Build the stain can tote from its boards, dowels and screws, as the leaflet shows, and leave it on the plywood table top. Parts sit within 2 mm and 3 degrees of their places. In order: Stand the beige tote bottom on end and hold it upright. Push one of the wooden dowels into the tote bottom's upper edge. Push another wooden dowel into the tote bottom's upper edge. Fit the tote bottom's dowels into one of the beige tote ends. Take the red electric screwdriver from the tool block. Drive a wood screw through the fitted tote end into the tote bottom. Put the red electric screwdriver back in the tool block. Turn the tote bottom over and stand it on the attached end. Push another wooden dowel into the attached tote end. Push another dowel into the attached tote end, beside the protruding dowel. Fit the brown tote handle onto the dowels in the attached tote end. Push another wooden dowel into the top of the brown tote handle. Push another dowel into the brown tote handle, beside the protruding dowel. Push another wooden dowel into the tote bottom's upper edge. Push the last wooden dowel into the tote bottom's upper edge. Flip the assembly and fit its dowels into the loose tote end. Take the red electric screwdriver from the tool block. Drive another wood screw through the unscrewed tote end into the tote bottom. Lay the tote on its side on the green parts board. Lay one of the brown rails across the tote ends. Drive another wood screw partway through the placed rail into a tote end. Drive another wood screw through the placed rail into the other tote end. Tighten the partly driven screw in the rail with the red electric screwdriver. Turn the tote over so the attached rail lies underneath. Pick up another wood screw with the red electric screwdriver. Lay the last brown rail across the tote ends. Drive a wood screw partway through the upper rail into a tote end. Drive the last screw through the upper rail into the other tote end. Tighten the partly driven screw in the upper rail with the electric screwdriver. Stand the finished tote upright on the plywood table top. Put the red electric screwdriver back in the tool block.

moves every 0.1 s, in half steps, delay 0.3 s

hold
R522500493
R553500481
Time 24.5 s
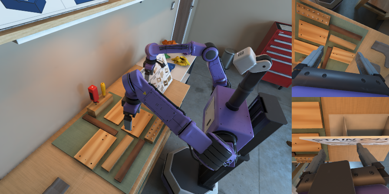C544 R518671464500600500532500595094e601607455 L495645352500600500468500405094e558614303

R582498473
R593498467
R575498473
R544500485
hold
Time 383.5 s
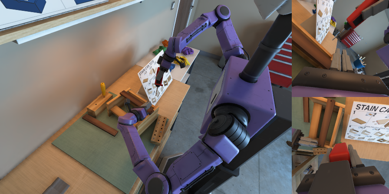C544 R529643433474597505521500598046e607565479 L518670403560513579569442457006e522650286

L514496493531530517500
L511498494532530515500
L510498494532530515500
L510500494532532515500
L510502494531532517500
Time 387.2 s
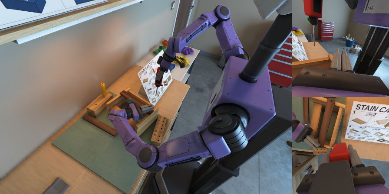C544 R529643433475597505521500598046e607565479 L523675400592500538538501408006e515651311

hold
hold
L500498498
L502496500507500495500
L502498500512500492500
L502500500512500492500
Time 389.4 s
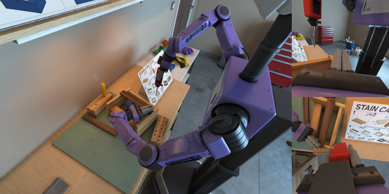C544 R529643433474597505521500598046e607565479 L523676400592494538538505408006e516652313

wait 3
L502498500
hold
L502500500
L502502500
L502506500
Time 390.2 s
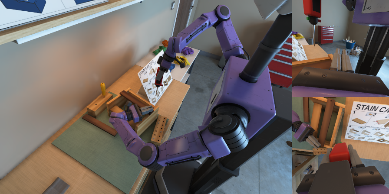C544 R529643433475597505521500598046e607565479 L523677400592495538538505408006e516652314

L502506500
hold
L500502500
hold
hold
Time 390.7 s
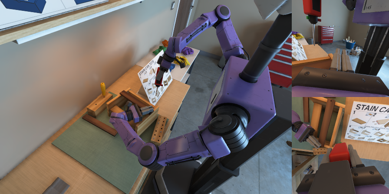C544 R529643433475597505521500598046e607565479 L523678401592494538538505408006e516652314

hold
L500500498500500500518
hold
hold
hold
R499492487500498500500 L491494496
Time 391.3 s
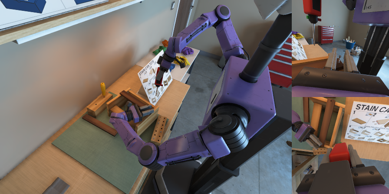C544 R529643433475597505521500598046e607565479 L523678400592494538538505408024e516652314

R491480465500492500500 L472486490496500499500
R485466439500488500500 L458482485489498494500
R477458417500486500500e460476459 L456486486479494485500
R476452405500486500500e454476449 L461496492470492479500
R475454398500486500500e451478444 L466502499466490476500
R475460398500484500500e452480440 L469504503464492476500
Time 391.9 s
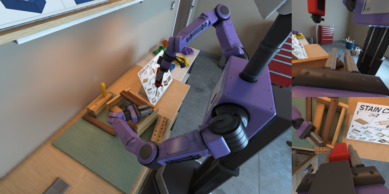C544 R528640429474597504517500598046e605563476 L519677399592495538538502408024e515651314

R475470398500484502500e448486440 L470506508465490474500
R478494413498486502500e454496449 L469506510463490473500
R486522442498490502500e462506467 L469508512463490473500
R494536472500494500500e474512486 L471508512462490475500
R500526492500496500500e486510497 L472506516462490475500
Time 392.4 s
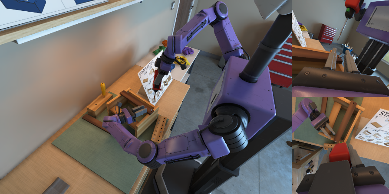C544 R522631407475597502506500600046e594558464 L511677399588489546542473413024e515650316

L473506519462490475500
L473506519463490473500
L474506517464490476500
L476508517464490476500
L475508521464490476500
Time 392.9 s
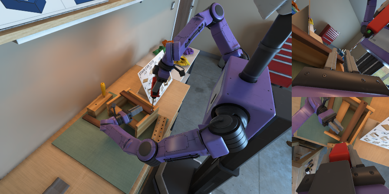C544 R520636400474597500501500600046e588560460 L505678402582487556539442429024e515651318

L476510524463490473500
L478510524463490473500
L479512522462490475500
L481514522462490475500
L481516522462490475500
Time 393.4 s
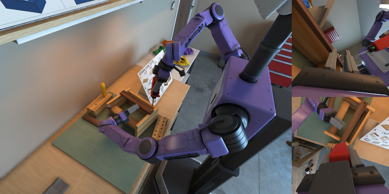C544 R520636399474597500501500600046e588560460 L499680406575488565530419450024e515651320

L485518523462490475500
L485518521464490476500
L488518518464490476500
L491516514466492476500
L494512509473494482500
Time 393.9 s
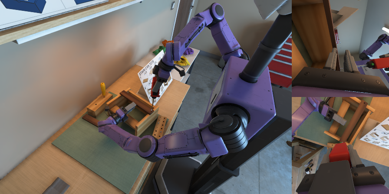C544 R520636400474597500501500600046e588560460 L495683411569494573515404477024e515650322

L497506505486496491500
hold
hold
hold
L502500498500500500516
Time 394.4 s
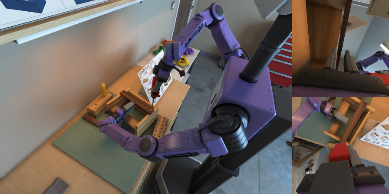C544 R520636400474597500501500600046e588560460 L493686414564500577500400500024e515650322

hold
hold
hold
L508500510
L523502527
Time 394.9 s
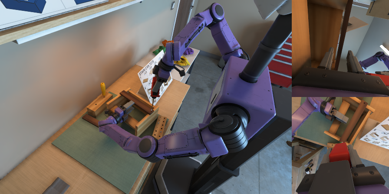C544 R520636400474597500501500600046e588560460 L493686414564500577500400500040e515650321

L538502543
L544502551
L538500543
L523498527
hold
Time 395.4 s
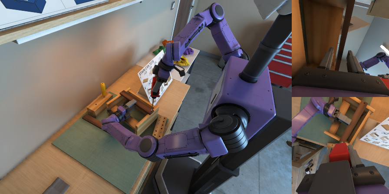C544 R520636400474597500501500600046e588560460 L497687418564500577500400500040e516651322

hold
R500498500
hold
hold
L500500500500500500460
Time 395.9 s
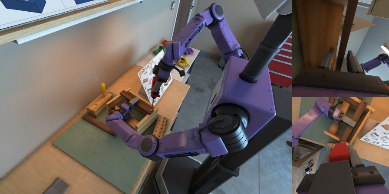C544 R520636400474597500501500600046e588560460 L501687423564500577500400500040e517653323

hold
hold
hold
hold
hold
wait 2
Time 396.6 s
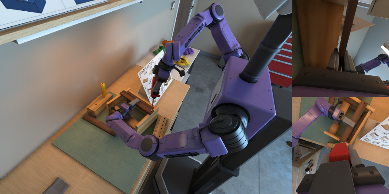C544 R520636400474597500501500600046e588560460 L501687423564500577500400500016e517653323

L500502500
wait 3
R500510502
R499520504
R499524504
R500520502
R500512500
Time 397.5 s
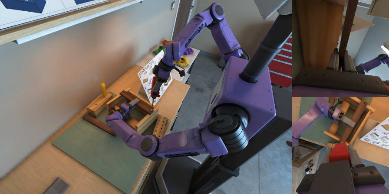C544 R520637400474597500501500600046e588560460 L501687423564500577500400500016e517653324

R500508500
hold
R500506500
R500508500
R500510500
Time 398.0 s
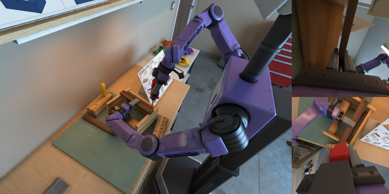C544 R520640400474597500501500600046e587561460 L501687423564500577500400500016e517653324

R500508500
R500510502
R500514502
R498516502
hold
